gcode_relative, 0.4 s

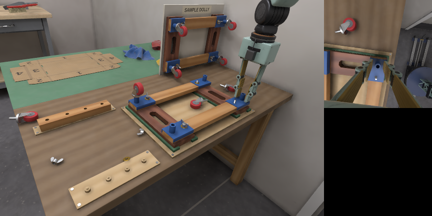R 739 -388 883, 0 1 -100, -100 0 0, 40. Base. Camera 358 417 1297, 64 -55 -54, -62 -78 7

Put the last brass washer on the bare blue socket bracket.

G91 G1 X-1.2 Y35.0 Z45.8 A-2.5 B0.1 C5.2 S40.3
